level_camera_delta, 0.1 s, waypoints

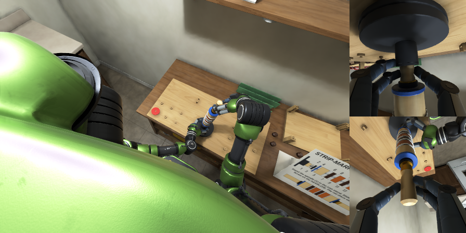R 220 565 310, -37 85 39, -74 -1 -67, 21, tips 0 -20 145, 12 18 147, -12 18 146. L 210 849 315, 72 46 51, -49 -17 85, 25, tips 0 19 144, 12 -28 146, -12 -18 146. Base. Camera 931, 0 91 40, 100 0 0

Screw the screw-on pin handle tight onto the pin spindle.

R500498500501576498486t500508497i500496499m500495498 L500500500500500500485t500475489i500522493m500526487 B500500500
